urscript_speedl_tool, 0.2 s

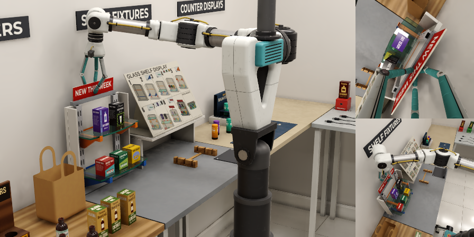R -346 456 2083, -11 99 7, -83 -13 54, 0, tips 0 -8 199, 4 3 199, -4 3 198. Base. Camera 837, 0 27 96, 100 1 0

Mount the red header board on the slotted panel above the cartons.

speedl(in_tool([0.000, -0.001, 0.006, 0.00, 0.00, 0.00]), a=5)
rq_move(233)
set_thumb([0.000, 0.000, 0.000])
set_index([0.000, 0.000, 0.000])
set_middle([0.000, 0.000, 0.000])
set_base([0.000, 0.000, 0.00])
